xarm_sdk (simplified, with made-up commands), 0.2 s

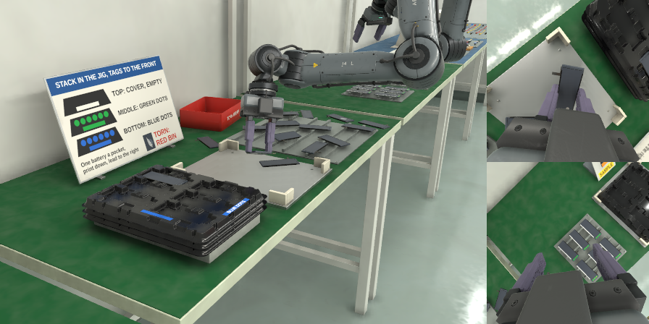R 427 -459 228, 41 -23 -88, -46 -89 2, 94. L 214 563 83, -18 34 -92, 69 72 14, 37. Base. Camera -451 1488 481, 57 -74 -36, -79 -61 1
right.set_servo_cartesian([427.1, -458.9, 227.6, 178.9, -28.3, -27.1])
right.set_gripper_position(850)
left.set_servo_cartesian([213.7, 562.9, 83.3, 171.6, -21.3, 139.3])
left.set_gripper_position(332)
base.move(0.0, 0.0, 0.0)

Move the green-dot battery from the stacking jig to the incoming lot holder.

right.set_servo_cartesian([427.5, -458.7, 227.8, 178.9, -28.3, -27.1])
left.set_servo_cartesian([211.5, 560.6, 93.5, 167.0, -28.0, 144.2])
left.set_gripper_position(242)
base.move(0.2, 0.1, 0.0)
